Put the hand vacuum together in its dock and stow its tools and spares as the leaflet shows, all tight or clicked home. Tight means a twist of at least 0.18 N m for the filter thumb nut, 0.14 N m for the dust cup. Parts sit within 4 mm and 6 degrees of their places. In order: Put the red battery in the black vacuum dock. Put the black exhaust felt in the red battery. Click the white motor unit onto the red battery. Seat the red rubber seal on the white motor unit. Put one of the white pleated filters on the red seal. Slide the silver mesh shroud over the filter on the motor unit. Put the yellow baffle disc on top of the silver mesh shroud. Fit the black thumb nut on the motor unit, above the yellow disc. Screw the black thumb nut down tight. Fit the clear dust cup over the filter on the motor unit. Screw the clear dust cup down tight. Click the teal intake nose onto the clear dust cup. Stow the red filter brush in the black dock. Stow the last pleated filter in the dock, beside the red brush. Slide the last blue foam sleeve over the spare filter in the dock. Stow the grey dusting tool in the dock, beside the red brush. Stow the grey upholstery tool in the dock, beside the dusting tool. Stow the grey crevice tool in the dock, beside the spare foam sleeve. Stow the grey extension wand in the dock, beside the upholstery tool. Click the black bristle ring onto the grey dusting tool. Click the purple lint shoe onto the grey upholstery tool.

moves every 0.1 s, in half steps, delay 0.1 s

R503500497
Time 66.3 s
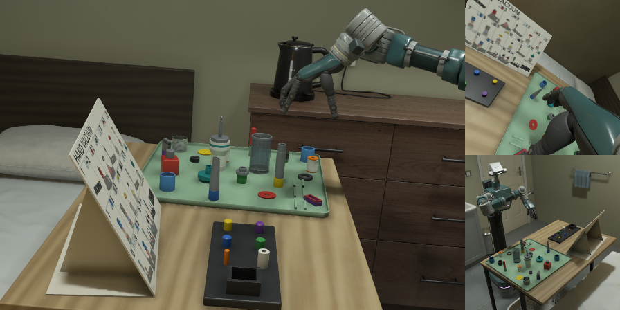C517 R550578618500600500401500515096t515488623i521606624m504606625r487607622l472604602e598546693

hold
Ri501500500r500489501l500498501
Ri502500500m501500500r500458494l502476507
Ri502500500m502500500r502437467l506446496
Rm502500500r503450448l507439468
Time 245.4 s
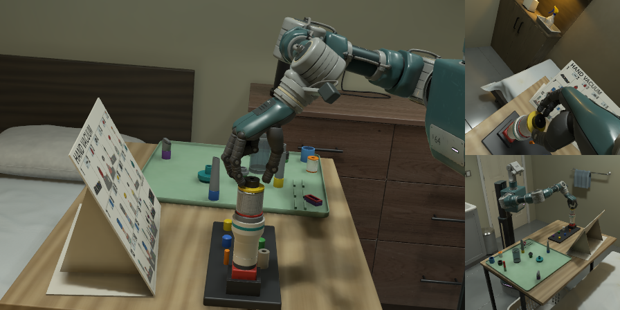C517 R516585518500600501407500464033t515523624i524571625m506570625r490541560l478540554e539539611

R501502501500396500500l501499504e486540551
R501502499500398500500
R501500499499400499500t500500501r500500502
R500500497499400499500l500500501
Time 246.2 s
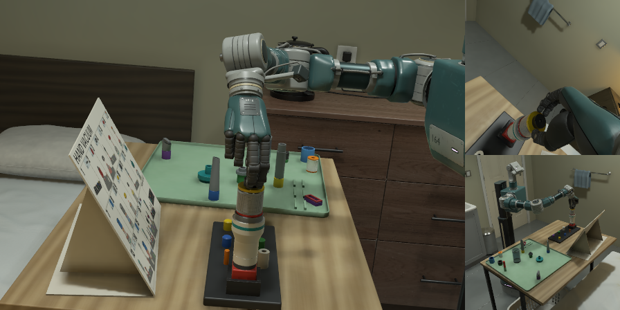C517 R516585518500600500530500404032t515523625i524570625m507571625r490540566l478539560e537556611

R504502499500412500500e533464398
R503498500500426503500e538452398
hold
hold
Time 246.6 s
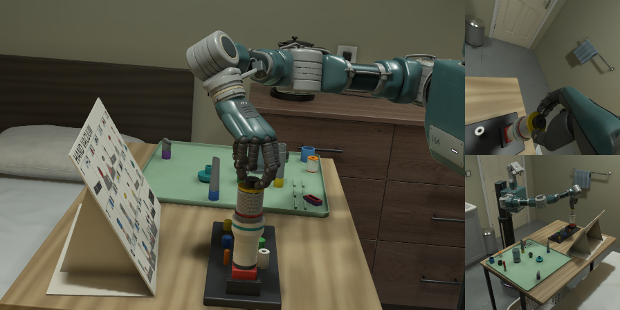C517 R516585518501600500573500432032t515524625i524570625m507570625r490540566l478539560e541551597

R501500504500502500500
hold
R504500501500502500500
hold
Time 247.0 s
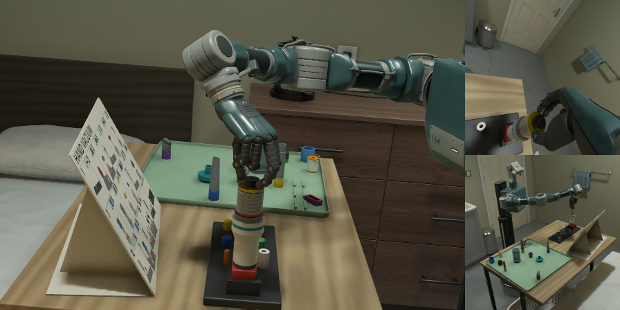C517 R515585518500600500577500436032t515524625i524570625m507570625r490540566l478539560e542550595

hold
Rt500502500m500499500
Rt500506500i500496500m500495500
Rm500495500
R503498500500502500500t500506500i500496500m500494500e501492496
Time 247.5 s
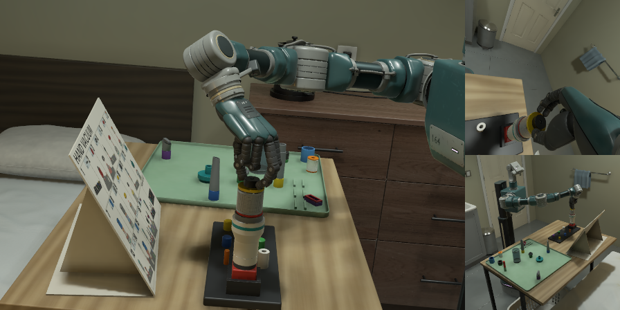C517 R516585518500600500577500436026t515527625i524568625m507568626r490540566l478539560e542550595

R503498500500508500500t500500499i500496501m500494500
R503498500500534500500i500496500m500499499
R503500500500564500500i500495500
R503498503500588500500t500501500i500494500e470490605
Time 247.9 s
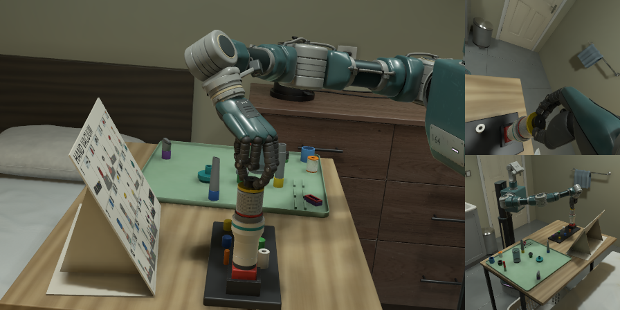C517 R516585517500600500566500425023t515526624i524564626m507565626r490540566l478539560e539549604

R503498503499600501500t501505499i499497499m500496499
R503498500499602501500t502512497i499495498m499493498r500500497l501501498
R504498499497598500500t502518495i498494497m499490497e505430555
R504496496497594500500i499495498m499490497r500500497l501500497
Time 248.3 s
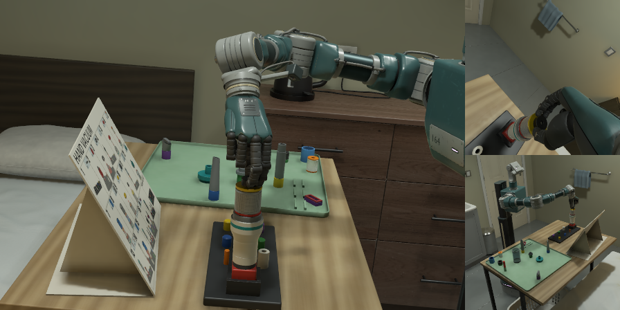C517 R516585518500600501506501400019t515529624i524560625m506565625r490540565l479539558e537541620

R506496497499592501500r500500497l500500498e528402505
R506496497500590500500m500489496r500500497l500500498
R504496499499592499500r500500497l500500498e541412461
R504496496499596499500r500500497l501501498
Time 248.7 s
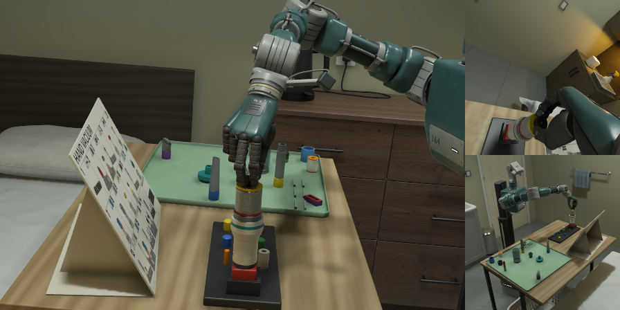C517 R516585518500600501446501416018t514529624i523560625m506564625r490540561l479540556e544522619

R503496497500600500500
R504498496500604500500r500501497l500501498
R503496497500578500500e522496438
R504496499500540500500
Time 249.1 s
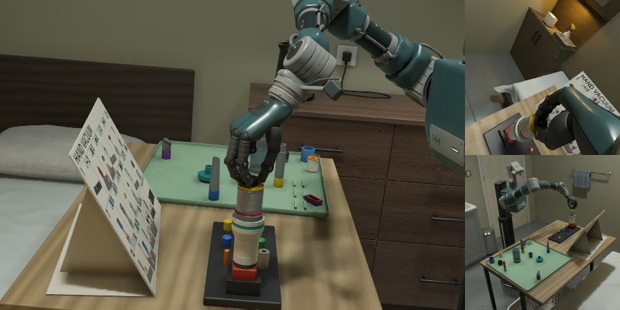C517 R516585518500600500408500460018t513529624i523559624m507565626r490540558l479541553e550514608

Rt505515496m499488495r499501499l500501498
hold
hold
Rt506516495i499497499r500502499
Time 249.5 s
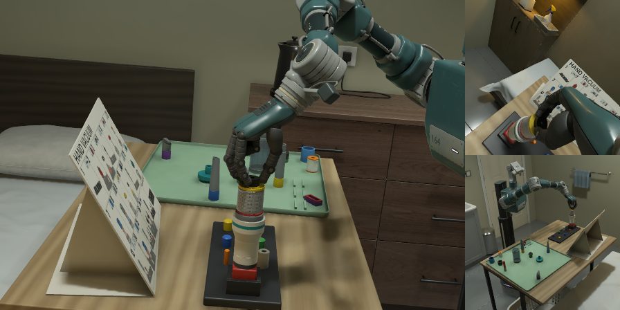C517 R516585518500600500403500476018t513529624i523559624m507565626r490542556l478542551e551515605

Rt504510498i500498500m499492497r500501499
Rt501502500i500499500m500498500r500499500
R503498500500500500500t500499500i500501500m500501500
Rt500499500i500502500m500501500
Rt500499500i500503500m500502500
Rt500498500i500503500m500502500
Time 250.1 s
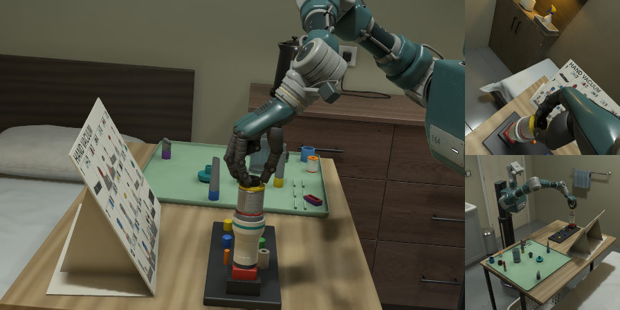C517 R516585518500600500403500476022t512527624i523561625m507567626r490541556l478542551e551515605

Rt501495500i500507500m500505499r500500502l500499501
Rt502496500i500507500m499503499r500499503l500499503
Rt502498500r500501505l500499503
Ri500503501r500499506l501498506
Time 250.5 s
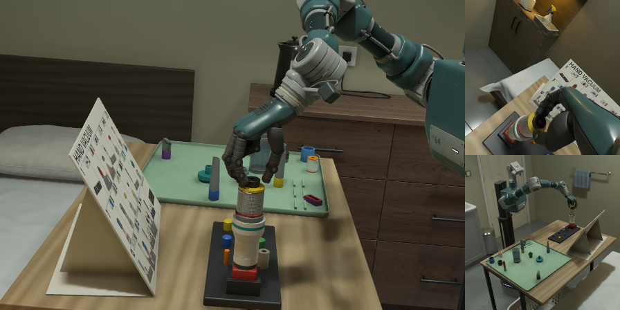C517 R516585518500600500403500476031t514523624i524568625m507571625r490541559l478541553e551515605

Rt501502500m500499500r500499507l501498506
Rt501505500i500496500m500495500
Ri500495500r500500502
Rt500504500i500495500m500495500
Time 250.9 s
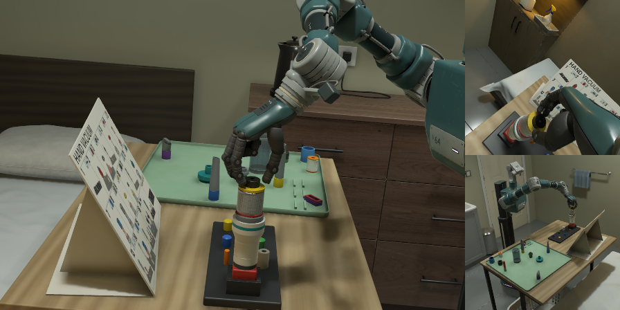C517 R516585518500600500403500476027t515526624i524568625m506568626r490540566l479539559e551515605

Rt500504500i500495500m500500499
R503498500t500501500i500495500m500501500
Ri500499500m500498500
Rt501511497i499494498m500493498r500500498l500501499
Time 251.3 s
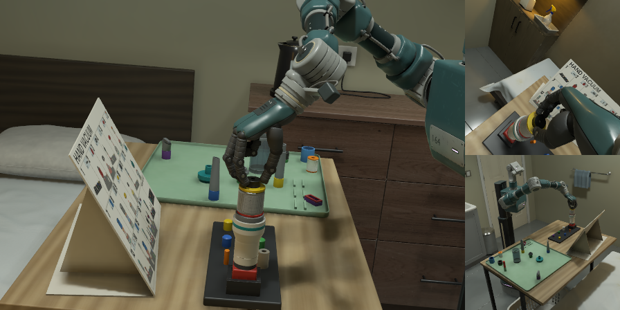C517 R516585518500600500403500476023t515528624i524564626m506567626r490540566l479539559e551515605

Rt502518495i498491497m500490497r500500497l501500497
R503500500500522500500r500500497l501501497e491522486
R503500500500554500500t502519494i499491497m499490496r500500497e485548463
R501500499500578500500i499490497r500500497l501500498e484570442
